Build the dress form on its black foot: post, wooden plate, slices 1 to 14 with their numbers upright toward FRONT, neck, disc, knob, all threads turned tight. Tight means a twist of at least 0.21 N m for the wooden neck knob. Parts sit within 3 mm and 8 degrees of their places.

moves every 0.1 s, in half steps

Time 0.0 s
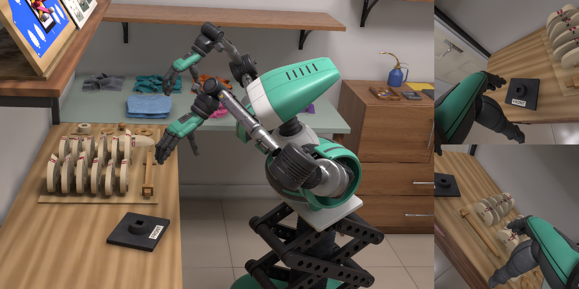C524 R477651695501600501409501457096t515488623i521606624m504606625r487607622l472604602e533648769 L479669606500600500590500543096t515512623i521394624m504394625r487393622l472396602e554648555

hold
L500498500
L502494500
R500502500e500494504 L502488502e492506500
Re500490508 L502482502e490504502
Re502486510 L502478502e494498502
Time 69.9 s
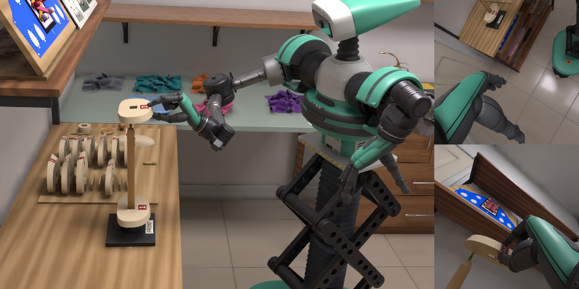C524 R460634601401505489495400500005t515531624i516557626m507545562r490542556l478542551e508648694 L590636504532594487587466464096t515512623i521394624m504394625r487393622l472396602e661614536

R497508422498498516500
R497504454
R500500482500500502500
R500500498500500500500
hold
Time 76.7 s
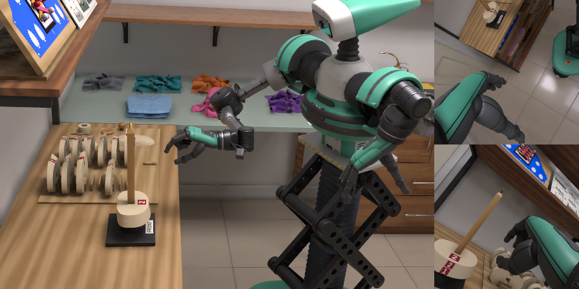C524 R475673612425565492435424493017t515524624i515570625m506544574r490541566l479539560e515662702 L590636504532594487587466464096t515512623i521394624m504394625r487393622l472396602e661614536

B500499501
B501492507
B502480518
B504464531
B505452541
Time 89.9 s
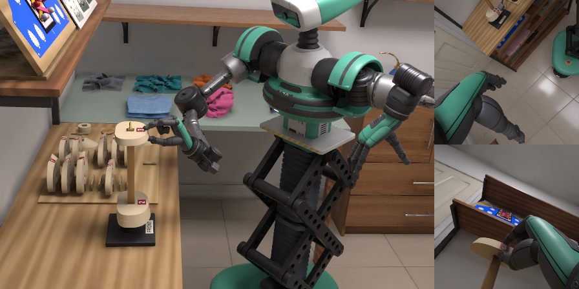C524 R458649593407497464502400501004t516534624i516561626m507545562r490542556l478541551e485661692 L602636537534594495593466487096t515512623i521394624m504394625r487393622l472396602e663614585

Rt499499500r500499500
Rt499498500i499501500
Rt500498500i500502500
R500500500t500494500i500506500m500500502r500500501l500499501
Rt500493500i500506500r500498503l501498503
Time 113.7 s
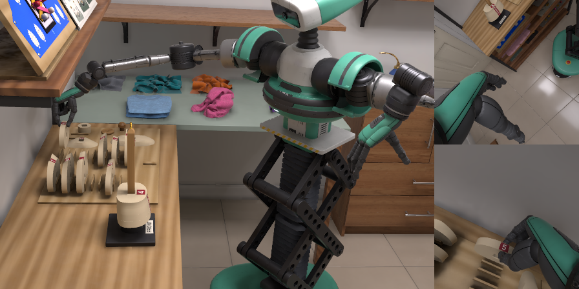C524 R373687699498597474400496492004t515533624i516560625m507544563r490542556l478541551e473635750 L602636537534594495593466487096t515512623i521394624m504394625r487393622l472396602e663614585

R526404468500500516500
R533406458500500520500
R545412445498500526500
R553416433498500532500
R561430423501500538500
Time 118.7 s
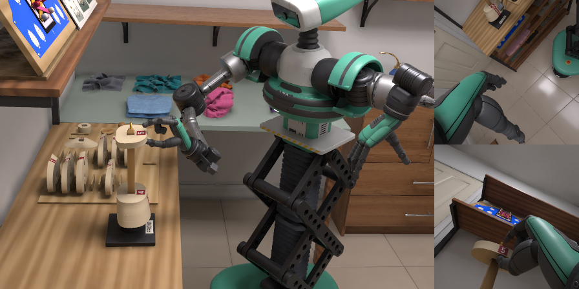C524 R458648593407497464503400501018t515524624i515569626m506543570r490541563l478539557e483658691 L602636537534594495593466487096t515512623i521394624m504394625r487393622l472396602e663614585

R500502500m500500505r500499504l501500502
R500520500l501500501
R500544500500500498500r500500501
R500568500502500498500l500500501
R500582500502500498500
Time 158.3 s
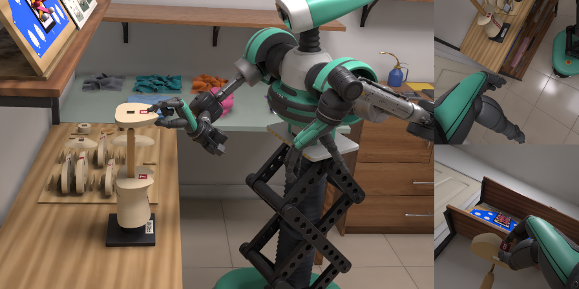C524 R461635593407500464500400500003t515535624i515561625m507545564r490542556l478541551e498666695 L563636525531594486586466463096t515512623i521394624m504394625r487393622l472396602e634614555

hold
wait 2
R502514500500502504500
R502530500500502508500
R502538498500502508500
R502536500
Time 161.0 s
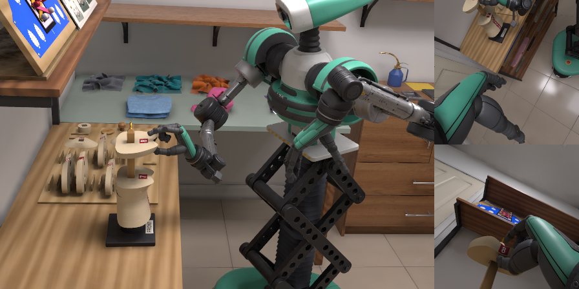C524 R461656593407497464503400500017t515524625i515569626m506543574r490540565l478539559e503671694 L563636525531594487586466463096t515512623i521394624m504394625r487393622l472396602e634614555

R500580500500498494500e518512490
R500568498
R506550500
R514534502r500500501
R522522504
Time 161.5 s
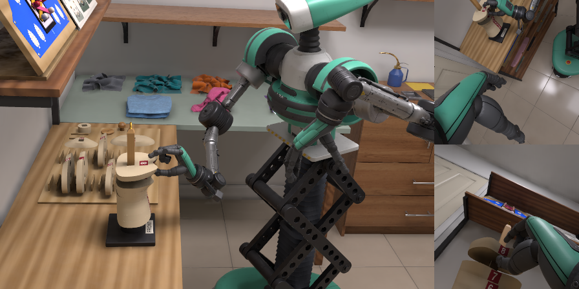C524 R463672593407500464500400500017t515524625i515569626m506543574r490540566l478539559e507674692 L563636524532594487586466463096t515512623i521394624m504394625r487393622l472396602e634614555

R526518504
R528516504
R526514504
R518508502
hold
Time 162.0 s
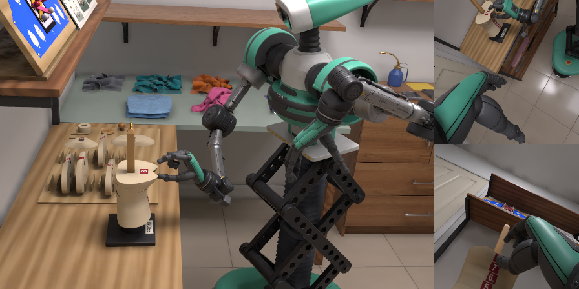C524 R469676594407500464500400500017t515524625i515569626m506543574r490540566l478539559e510676692 L563636524531594487586466463096t515512623i521394624m504394625r487393622l472396602e634614555

hold
hold
R510486518
R519472538500500498500t500502500i500499500
R515464562502502490500
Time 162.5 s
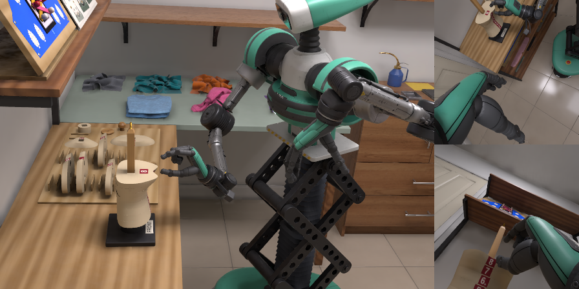C524 R471672598407501464499400500016t515525625i516569626m506543574r490540566l478539559e509677697 L563636524531594487586466463096t515512623i521394624m504394625r487393622l472396602e634614555

R501464576502502482500
R481474584504504472500e477502588
R465484582506504466500e479496584
R453490579505506462500e485494580
R449494575505506460500e489492574
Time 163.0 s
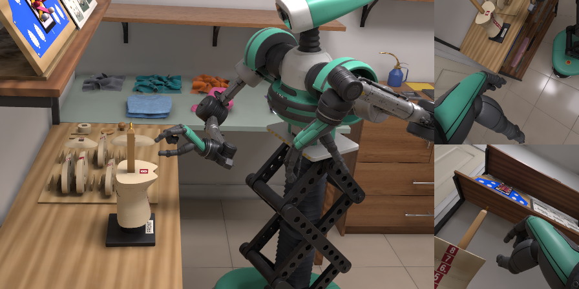C524 R464669618410528467472404496015t515526625i516569626m506543574r490540566l478539559e503677718 L563636525531594487586466463096t515512623i521394624m504394625r487393622l472396602e634614555

R447496571505504460500e489488568
R445500567505504460500e489482564
R439502563503504460500e489478556
R435506557503504460500e487476550
R431512551503502458500e485474544
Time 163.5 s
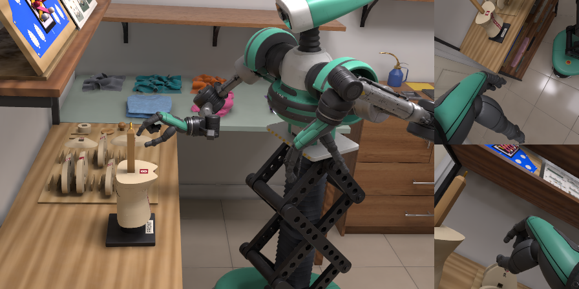C524 R450671634424559472440420494015t515526625i516569626m506543574r490540566l478539559e501672733 L563636525532594487586466463096t515512623i521394624m504394625r487393622l472396602e634614555

R429514545503502458500
R423516541503500458500
R420522537503500458500
R416526533501500458500
R414528527501500458500e476470504
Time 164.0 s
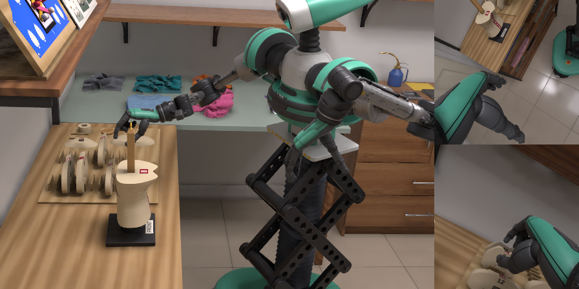C524 R431677643450583473416447493015t515526625i516569626m506543574r490540566l478539559e497666740 L563636525531594486586466463096t515512623i521394624m504394625r487393622l472396602e634614555

R412530525501500460500e474468496
R410530523499500460500
R410532523499500458500
R410532523499498458500
R412532523501498458500
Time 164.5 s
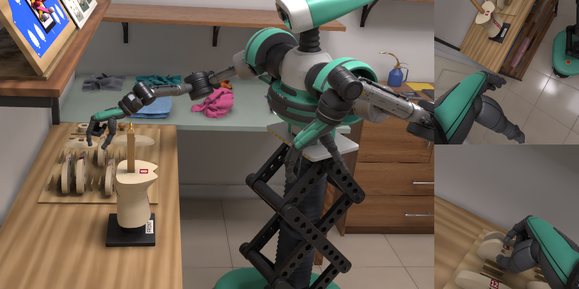C524 R410685649482595474402479492015t515526625i516569626m506543574r490540566l478539559e490659736 L563636525531594486586466463096t515512623i521394624m504394625r487393622l472396602e634614555

R416532521501500462500
R432526517502500470500
R452520513502500478500
R476512506
R494504502500500496500
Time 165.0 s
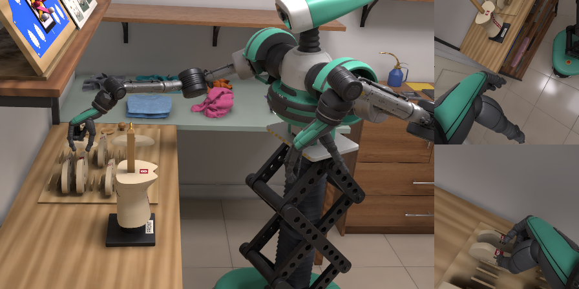C524 R398690653502597474400500492015t515526625i516569626m506543574r490540566l478539559e485653724 L563636524532594486586466463096t515512623i521394624m504394625r487393622l472396602e634614555

hold
hold
R500500500
R500512500
R502534500
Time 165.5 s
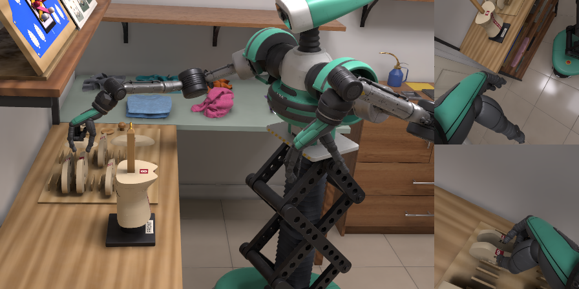C524 R398692653502597474400500492015t515526625i516569626m506543574r490540566l478539559e485653724 L563636525532594487586466463096t515512623i521394624m504394625r487393622l472396602e634614555

R506552500
R504554500
R500538500t500505500i500495500
R498520500
R496504500t500505500i500495500
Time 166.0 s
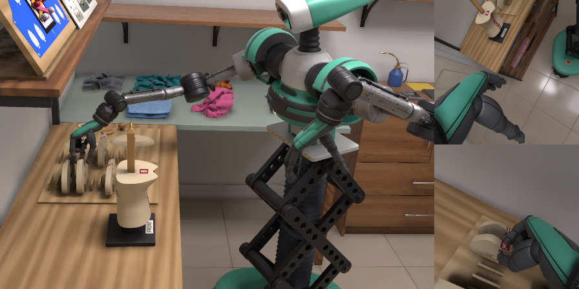C524 R398701653502597474400500492009t516530625i516565626m506543574r490540566l478539559e486656724 L563636525532594487586466463096t515512623i521394624m504394625r487393622l472396602e634614555

Rt500505500i500494500
Rt499505500i500494500
Rt499505500i500494500
Rt500504498i500495498r500500499
R500496500t501509496i501490496m500500498r500500497l501500498
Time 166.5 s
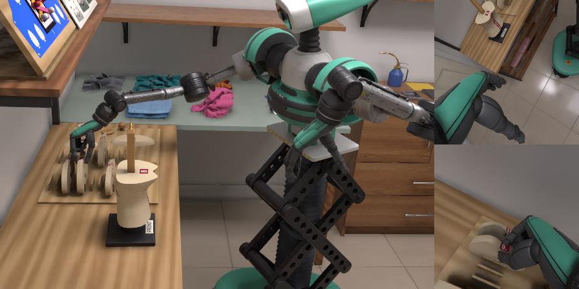C524 R398701653502597474400500492005t515532625i515561626m506543574r490540566l478539559e486656723 L563636525531594487586466463096t515512623i521394624m504394625r487393622l472396602e634614555

R500478500t502515494i503486494m500500497
R500450500r500500497l501500497
R500424500m500500497r500500497e486472510
R502408502m500500497l500500498
R502400502m500500497r500500497l500500498
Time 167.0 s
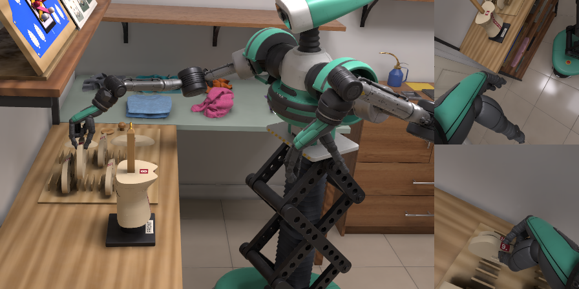C524 R398686653502597474400500492003t515533624i517560625m506544569r491540561l479540555e484652725 L563636525532594487586466463096t515512623i521394624m504394625r487393622l472396602e634614555

R502402500
R508406498500500504500m500500497r499500497l500501498
R522410492500500510500
R548428483500500522500t502514496m500500497r500501498l500501498
R572448475500500532500
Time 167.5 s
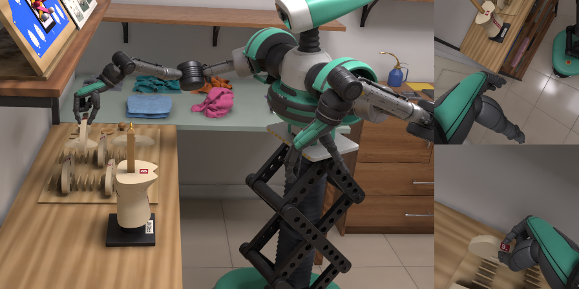C524 R404665650492596474401489492003t515533624i517560625m506544565r490540558l478541553e482647728 L563636524532594487586466463096t515512623i521394624m504394625r487393622l472396602e634614555

R586464469501500538500m500501497r500501498l500501498
R588466467501500540500e514518534
R588466467501500542500
R586468467501502542500r500502499
R584470465499502540500
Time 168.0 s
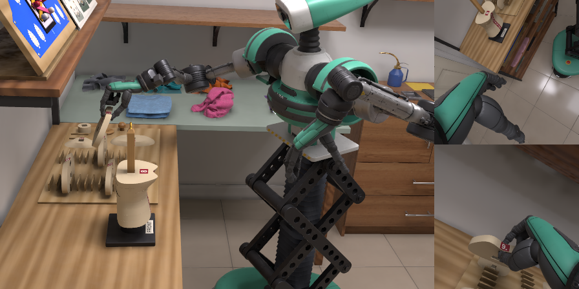C524 R424656643458587475411455493004t516534624i517560625m506545563r490542556l478542551e486652735 L563636525532594487586466463096t515512623i521394624m504394625r487393622l472396602e634614555

R582470463499500540500
R577470461499498540500
R573470461499498540500e504514476
R569470459497500540500e502512470
R565470459497500542500
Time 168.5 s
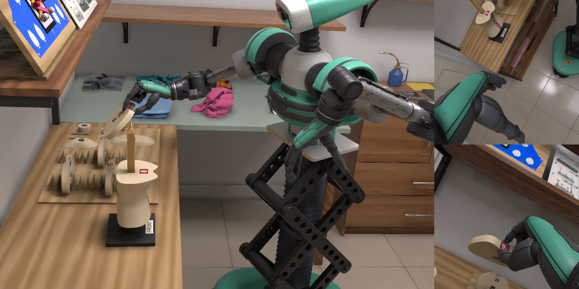C524 R441647633431567473431427494004t516534624i517560625m506545563r490543556l478542551e487656731 L563636525532594487586466463096t515512623i521394624m504394625r487393622l472396602e634614555

R563472457497498542500
R559474455497498540500
R555472453497498540500
R549472453495496540500e499504458
R547474453495496542500e497498460
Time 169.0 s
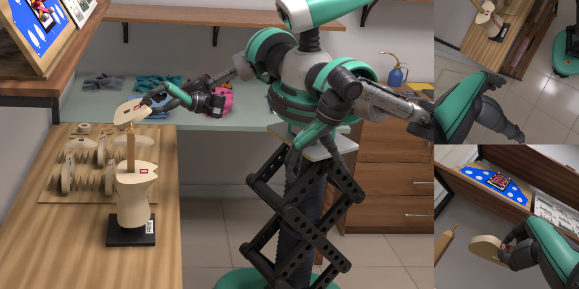C524 R455639621413539469461408495004t516534624i517560625m506545563r490543556l478542551e488660721 L563636524532594486586466463096t515512623i521394624m504394625r487393622l472396602e634614555

R545474451495496542500
R541476443495496540500
R535480434495496538500
R521492416494496534500t503514496i501487496e507492426
R507504402496496526500e513490416
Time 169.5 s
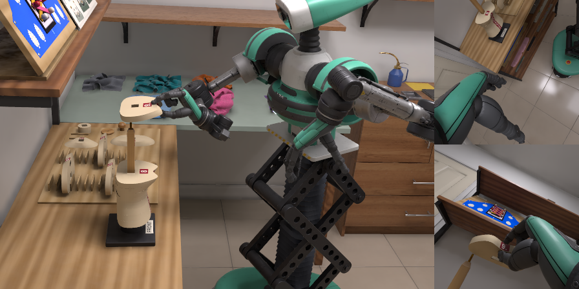C524 R462634604406507466493400499004t516534624i516561625m506545563r490543556l478542551e489659706 L563636525531594486586466463096t515512623i521394624m504394625r487393622l472396602e634614555

R497508412496496518500e515490426
R497508436498496512500
R498502468
R500500490
hold
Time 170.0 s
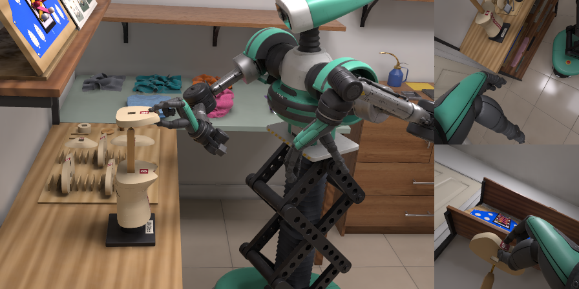C524 R462635593407500464500400500003t518534624i515561626m506545563r490543556l478542551e492658694 L563636525532594486586466463096t515512623i521394624m504394625r487393622l472396602e634614555

Rt500513496i503485495
hold
hold
R500506502504502504500
R498512502506502508500
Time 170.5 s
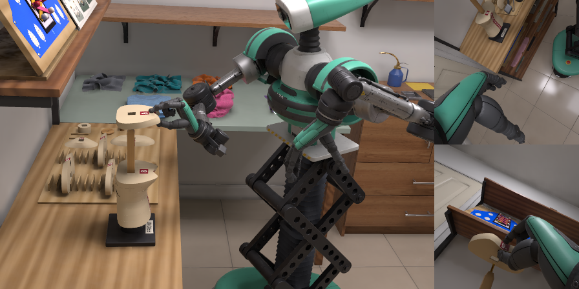C524 R462636593407499464501400498003t517534624i517561626m506545563r490543556l478542551e492658695 L563636524531594487586466463096t515512623i521394624m504394625r487393622l472396602e634614555

R498516502508504512500
R498516500508504512500
R500524500508502510500
R500530500506502506500
R500534502
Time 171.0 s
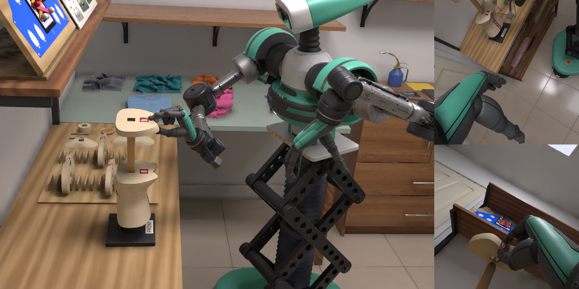C524 R462642593406494466509401492003t517534624i517561626m506545563r490543556l478542551e492659696 L563636524532594487586466463096t515512623i521394624m504394625r487393622l472396602e634614555

R500534500
R500534500
R500530500t500510497i501489496
R500520500t500503499i500496499
Rt500499500i500501500
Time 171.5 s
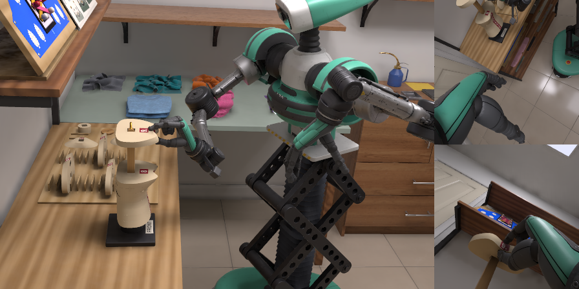C524 R461649593406494466509401492005t517533624i516561626m506545563r490543556l478542551e494661695 L563636524532594487586466463096t515512623i521394624m504394625r487393622l472396602e634614555

Rt500499500i500501500
Rt500498500i500502500
Rt500498500i500502500
Rt500495500i500505500m500500502r500499502l500499501
Rt499493500i499506500r500497503
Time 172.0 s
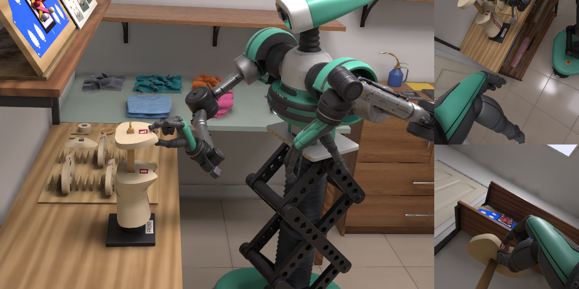C524 R462649593406494466509401492012t517529624i516566626m506545564r490542557l478541551e494661695 L563636524531594487586466463096t515512623i521394624m504394625r487393622l472396602e634614555

Rm500500506r500498506l501498505
Rt498497500m500500506r500499504l501499504
Rm500499504r500500503l501498504
Rm500500502r500500502l500500504
R500502500m500500502r500500502l500500504
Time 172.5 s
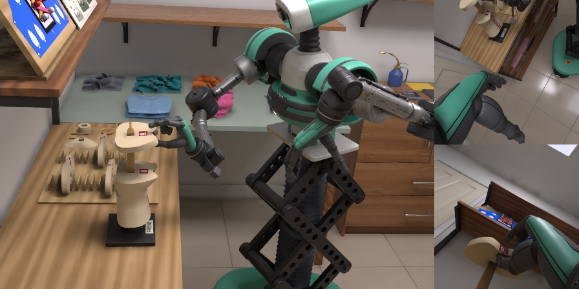C524 R462649593406494466509401492018t515524625i515570626m506544570r491540563l479539558e494661695 L563636524531594487586466463096t515512623i521394624m504394625r487393622l472396602e634614555

R500520500498498496500m500500502r500500502l500500502
R500540500494498492500m500500502r500500502l500500501e510510494
R500562500490496488500m500500502r500500502e518518488
R500572500488496488500m500500502e526522486
R502568500492496490500m500500502
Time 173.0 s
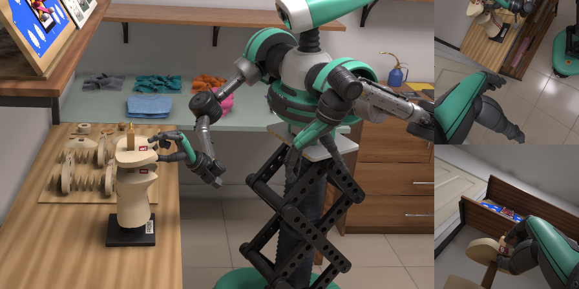C524 R462661593407499464502400499018t515524625i515570626m506544573r491540565l478539559e498665693 L563636524531594487586466463096t515512623i521394624m504394625r487393622l472396602e634614555

R504552502
R510536502
R516524502
R522516502
R526514504
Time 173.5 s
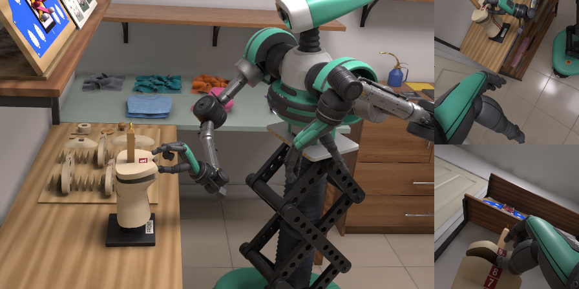C524 R465669593407500463501400500018t515524625i515570626m506544574r491540565l478539559e501668692 L563636524532594487586466463096t515512623i521394624m504394625r487393622l472396602e634614555

R528514504
R526514504
R516508502
hold
hold
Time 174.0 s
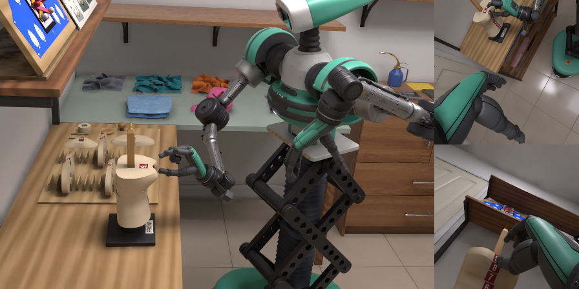C524 R469671594407500463501400500018t515524625i515570626m506544574r491540565l478539559e503670692 L563636524531594487586466463096t515512623i521394624m504394625r487393622l472396602e634614555

hold
R508488520500500498500
R513474540500502494500t500499500
R505468568502502486500e467496568
R489468584502504478500e463494584
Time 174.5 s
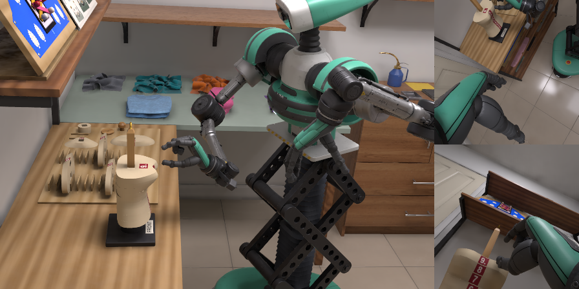C524 R471667603407506464494400499018t515523625i515570626m506544574r491540565l478539559e500670699 L563636524531594487586466463096t515512623i521394624m504394625r487393622l472396602e634614555

R467478590504504470500e467492592
R451492583506504464500e475492588
R439498575505504462500e481486582
R435504571505506460500e485482576
R433506567505504460500e487478572
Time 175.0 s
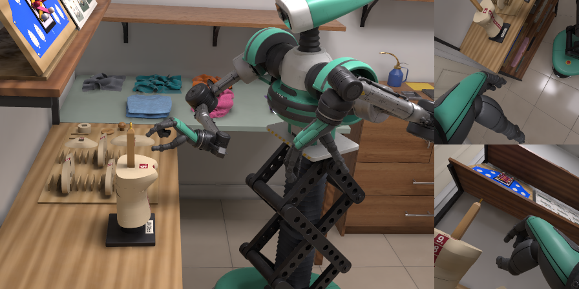C524 R458667623413537469462407495019t515523625i515570626m506544574r491540565l478539559e493667721 L563636524531594487586466463096t515512623i521394624m504394625r487393622l472396602e634614555

R431508563505504460500e489476568
R427510557503502460500e489474562
R423514553503502460500e491470554
R421518547503502460500e491468548
R419518543503502460500e491466540
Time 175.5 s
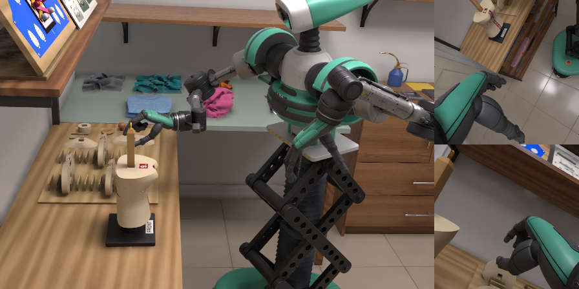C524 R439672636430566472433426493019t515523625i515570626m506544574r491540565l478539559e491660736 L563636525531594487586466463096t515512623i521394624m504394625r487393622l472396602e634614555

R415520539503502460500
R410524535503500460500
R408528529501500460500
R406530525501500460500
R406532523501500458500
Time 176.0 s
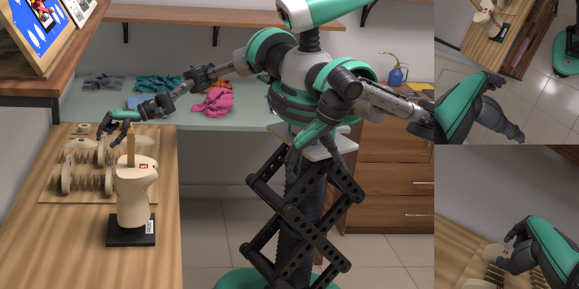C524 R418679644457586474412453493019t515523625i515570626m506544574r491540565l478539559e488653740 L563636525531594486586466463096t515512623i521394624m504394625r487393622l472396602e634614555

R404532523501498458500e478470476
R402534521499498458500e476470464
R402534523501500460500
R406536521501500460500
R410532521502500464500
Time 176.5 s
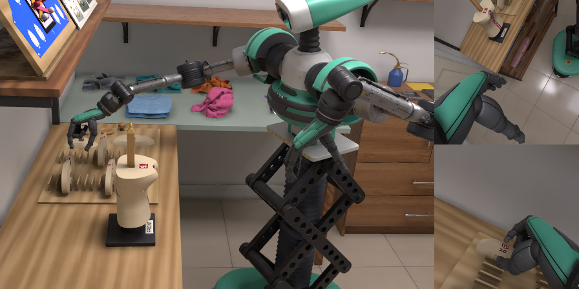C524 R395688650490596474401487492019t515523625i515570626m506544574r491540565l478539559e483647730 L563636525531594486586466463096t515512623i521394624m504394625r487393622l472396602e634614555

R428526515502500470500
R450520511502500480500
R476512504502500490500
hold
R500500500
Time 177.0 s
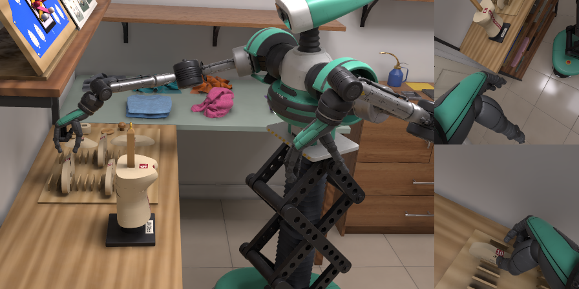C524 R387691652502597474400500492019t515523625i515570626m506544574r491540565l478539559e480642715 L563636524531594486586466463096t515512623i521394624m504394625r487393622l472396602e634614555

R500500502500500500500
hold
hold
hold
R500522500
R500544500
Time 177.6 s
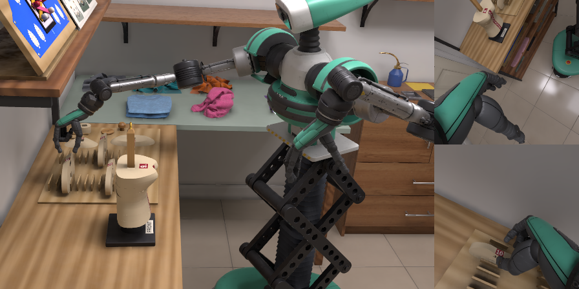C524 R387693652502597474400500492019t515523625i515570626m506544574r491540565l478539559e480642715 L563636525531594487586466463096t515512623i521394624m504394625r487393622l472396602e634614555

R500556500
R500548500
R500530500
R500510500
hold
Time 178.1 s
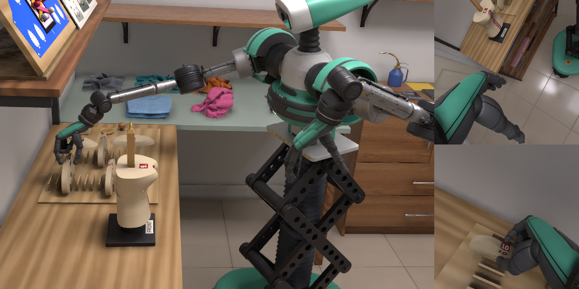C524 R387702652502597474400500492019t515523625i515570626m506544574r491540565l478539559e482645712 L563636525532594487586466463096t515512623i521394624m504394625r487393622l472396602e634614555

Rt500504500i500495500
Rt500506500i500493500
R500500500i500493500
Rt500505500i500493500
Rt500505500i500493500
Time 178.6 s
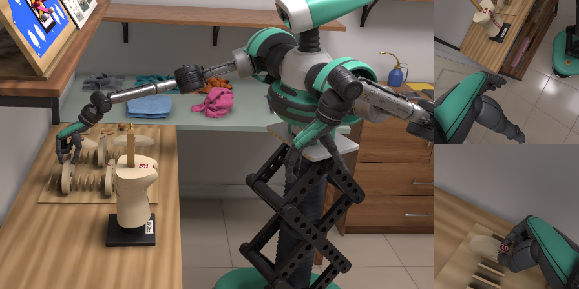C524 R387702652502597474400500492008t515530625i515561626m506544574r491540565l478539559e482645712 L563636525532594487586466463096t515512623i521394624m504394625r487393622l472396602e634614555

Ri501493500
Rt500501500i501496499
Rt501507498i502491497m500500499l501500499
Rt501513496i502487495m500500497r500500497l501500497
Rt501516494i502485494
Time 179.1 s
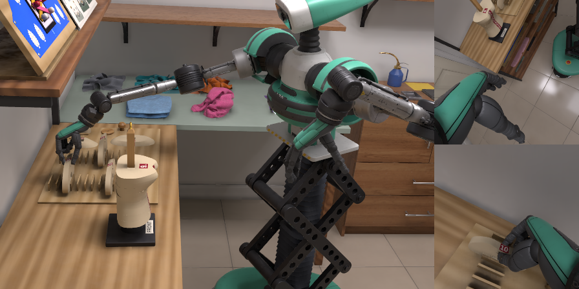C524 R387702652502597474400500492005t515531625i516558626m506544572r491540564l479539558e482645712 L563636525532594487586466463096t515512623i521394624m504394625r487393622l472396602e634614555

Rt501515495m500500497
Rt502516495i503484494m500500497r500500497l500500498
Ri503485495m500500497l500500498
Rm500500497r499500497l501501498
Rm500500497r499500497l501501498
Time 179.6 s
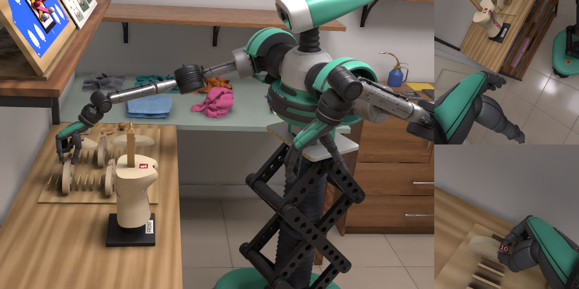C524 R387702652502597474400500492005t515531624i517558626m507544568r490540560l479540554e482645712 L563636525532594487586466463096t515512623i521394624m504394625r487393622l472396602e634614555

hold
R502486500m500500497r500501498l500500498
R502462500
R504434500500500502500
R510414498500500504500m500501498r500501499l500501499
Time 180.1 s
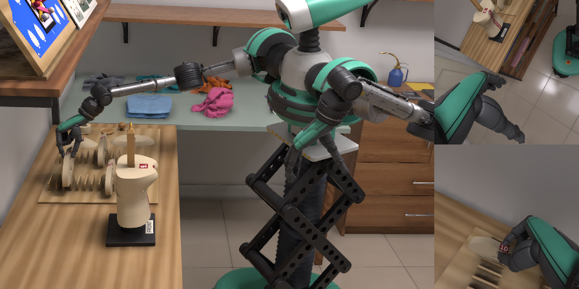C524 R387694652501597474400499492005t515531624i517558626m507544564r490541558l479540552e481644714 L563636524532594487586466463096t515512623i521394624m504394625r487393622l472396602e634614555

R518406496500500508500e493476548
R526404492500500510500
R538408489500500514500i501484494r500501499l500501499
R552408483500500520500
R568414479500500528500
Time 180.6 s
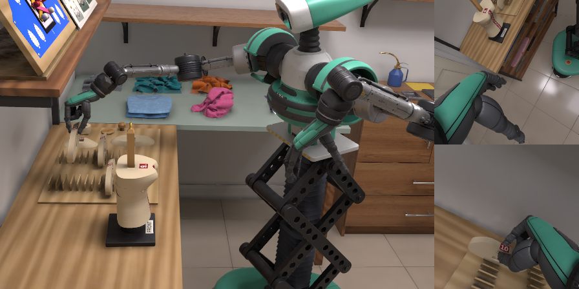C524 R395671649488596475401486493005t515531624i516558626m507545563r490542556l478542551e480640727 L563636525532594487586466463096t515512623i521394624m504394625r487393622l472396602e634614555

R582420473500500534500
R592432471499500538500
R598446469499500540500
R598458467501500540500e506508520
R596464465501500540500e504510504
